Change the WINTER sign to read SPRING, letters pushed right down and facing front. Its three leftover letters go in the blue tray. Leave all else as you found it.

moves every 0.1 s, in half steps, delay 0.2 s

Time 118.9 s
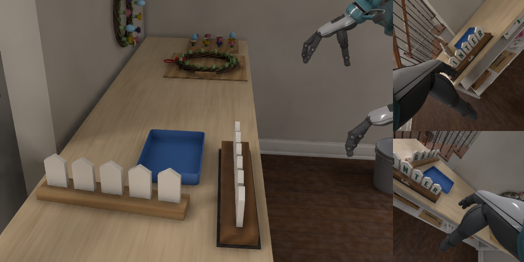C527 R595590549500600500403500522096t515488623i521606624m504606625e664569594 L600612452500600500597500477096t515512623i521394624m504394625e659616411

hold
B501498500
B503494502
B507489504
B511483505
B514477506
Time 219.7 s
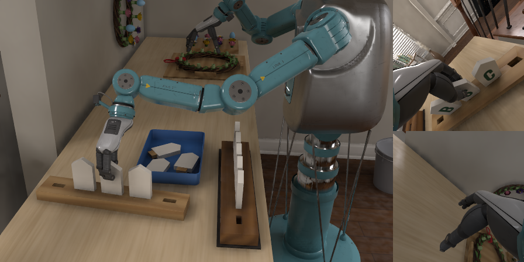C527 R507614657500600500402500519096t515488623i521606624m504606625e570605700 L447642473500600500519500598011t515467625i524441626m506441626e525600501

Lt504467485i497515493m499513492
Lt506458477i496521490m499519489
hold
L500492500i496521490
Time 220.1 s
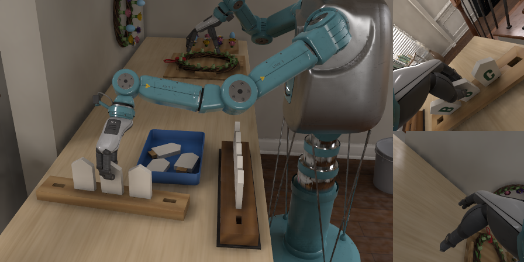C527 R507614657500600500402500519096t515488623i521606624m504606625e570605700 L447642473500600500519500598008t515465624i524442625m505442624e525600501

L500478500
L500464500i497522490
L502460499
L502454499
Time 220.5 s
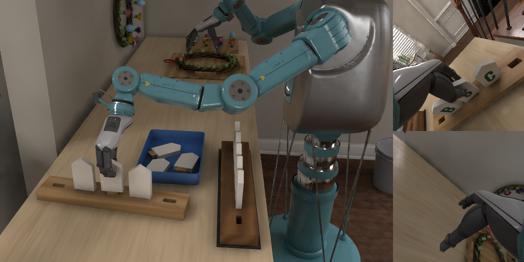C527 R507614657500600500402500519096t515488623i521606624m504606625e570605700 L447638473500600500520500598007t515464624i521441625m503443624e525599500

L500446500t504461478i499524489
L500432500
L500414500
L513406496499506498500
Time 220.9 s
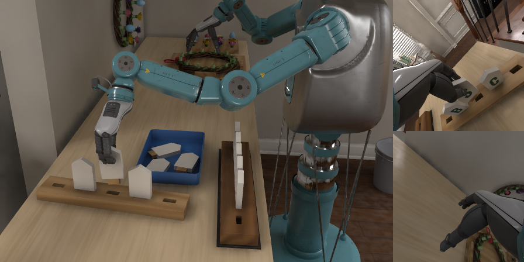C527 R507614657500600500402500519096t515488623i521606624m504606625e570605700 L447627473500600500519500598007t516464624i524441626m503443624e524595499

L536410487499518498500e522486451
L566434475500534500500
L596468464502550499500
L609490461502558499500
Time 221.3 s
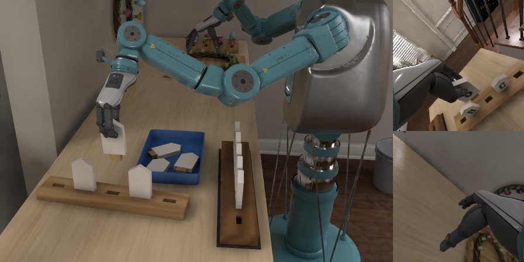C527 R507614657500600500402500519096t515488623i521606624m504606625e570605700 L454609471500600500531500595007t516465624i525442625m503443624e528593490

L608498462500556500500t502460478i495522489
L602500466499554498500
L599500467501554497500
L599500467502554499500e603536474
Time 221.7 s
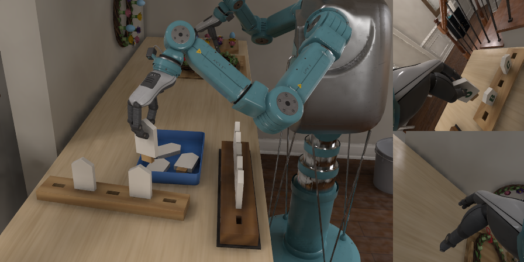C527 R507614657500600500402500519096t515488623i521606624m504606625e570605700 L475608463500600500566500576007t515464624i522442625m503443624e553599471

L604500463502556499500e592552498
L613502458499558498500
L618502456499560498500e583540510
L617506459499560498500e588518500
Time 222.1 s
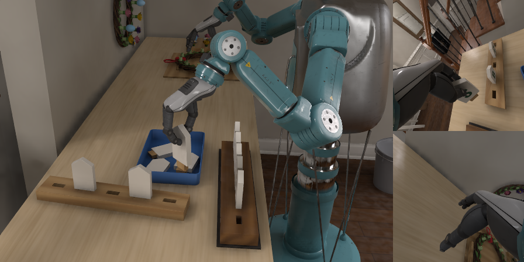C527 R507614657500600500402500519096t515488623i521606624m504606625e570605700 L497608456500600500590500544007t515464624i522442625m503443624e572608468

L604504463500554500500e587498491
L588502468500546500500e580484487
L567502475501536497500t502461478i498523489e563478488
L548500481501526497500e548478491
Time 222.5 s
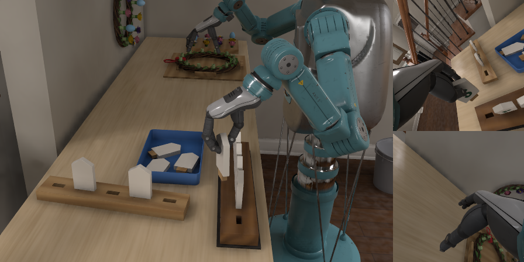C527 R507614657500600500402500519096t515488623i521606624m504606625e570605700 L518609448499600500600501506007t515464624i522442625m503443624e590609468

L528500489500514500500e528486495
Le512494498
L502500499499500498500
hold
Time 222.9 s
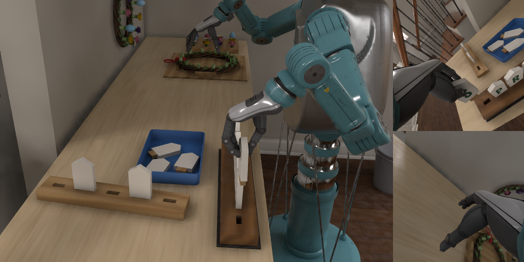C527 R507614657500600500402500519096t515488623i521606624m504606625e570605700 L525609446499600500600501494007t514464624i522442625m503443624e597606467

hold
L502518499503504503500t501461479m502518490
L504540501506510506500
L504566501508510506500
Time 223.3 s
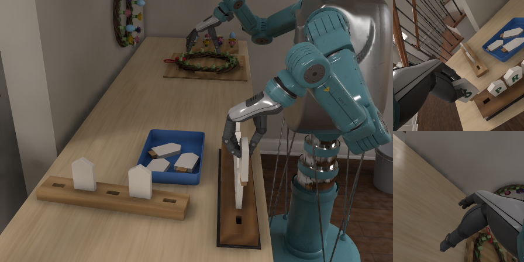C527 R507614657500600500402500519096t515488623i521606624m504606625e570605700 L525610446500600500600501493007t514464624i522442625m504442625e597607467

L504582501506508505500m497518490
L502588499503506503500t511462480i498517491m495520490
L502582499t517464482i499513493m494521489
L500560500500500500500t522467483i499510495m493524487
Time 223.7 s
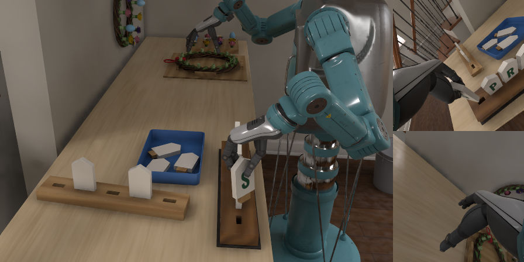C527 R507614657500600500402500519096t515488623i521606624m504606625e570605700 L526625446496600505599504487000t499459620i521452622m511439626e600614473

L500536500t523468483i497508496m494526485
L500514500t524468483i495506497m496527484
Lt525467482i495508495m495528483
hold
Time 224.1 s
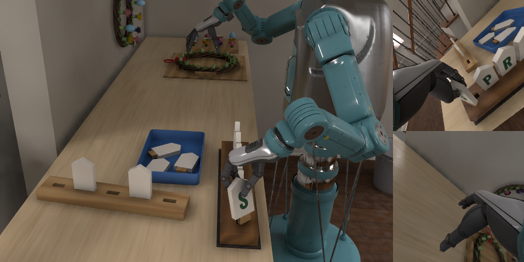C527 R507614657500600500402500519096t515488623i521606624m504606625e570605700 L526634446496600505599504487000t499458620i524451622m509438627e602617476

Lt526466481i497513493
hold
L500498500t524470484i495513493m498522487
L500494500t522473488i492511495m498518490
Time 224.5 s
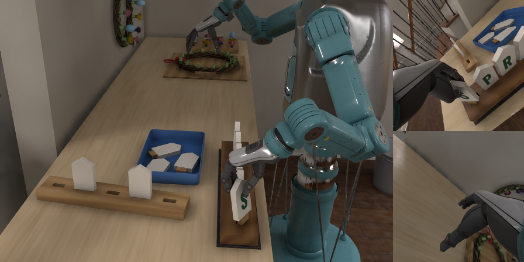C527 R507614657500600500402500519096t515488623i521606624m504606625e570605700 L526634446496600505599504487004t506462622i529448623m507439626e602617476

L500492500t520476490i492511495m498516492
L500494500t516478491i493513494m498514493
Lt509480492i495514494m500509495
Lt500482493i497513495m500504498
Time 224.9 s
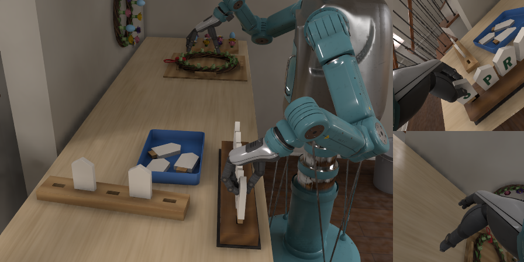C527 R507614657500600500402500519096t515488623i521606624m504606625e570605700 L526633446496600505599504487007t522465624i524441626m505446623e602617476

Lt496484495m500501500
Lt495485495
Lt495485495i499513495m500501499
hold
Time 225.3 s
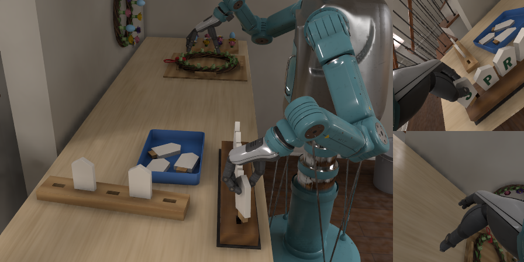C527 R507614657500600500402500519096t515488623i521606624m504606625e570605700 L526633446496600505599504487007t523465624i522441626m505446623e602617476

Lt497485495i499512496
Lt497485495i499511496
L500500500504504501500
L497502499511510501500
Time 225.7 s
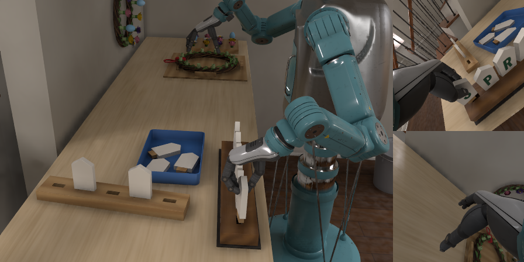C527 R507614657500600500402500519096t515488623i521606624m504606625e570605700 L526633446496600505599504487008t519466624i523441625m506443623e602617476

L497502497515514502500t498485495
L497504497515516502500
L497504497513514502500
L499502498511510501500
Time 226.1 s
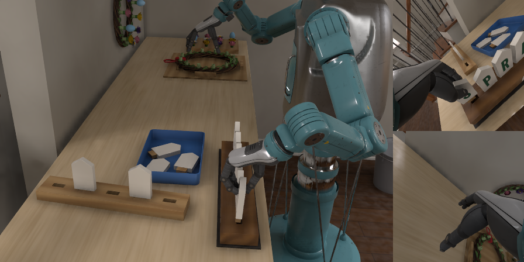C527 R507614657500600500402500519096t515488623i521606624m504606625e570605700 L525634446496599514597507479009t518466624i523442625m506443624e599615474

L500500500506506500500
L500500500t497485495i499510497m500505499
hold
hold
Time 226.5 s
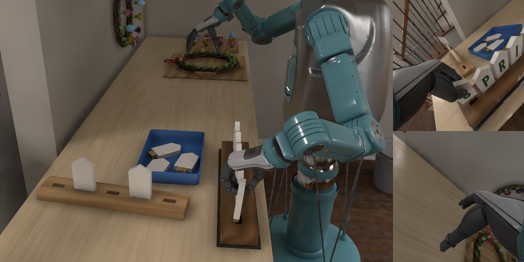C527 R507614657500600500402500519096t515488623i521606624m504606625e570605700 L525634446497598519596509474009t518466625i523442625m506442624e597614472

hold
L500500500499494498500
L501500502499486496500
L501500502496480495500
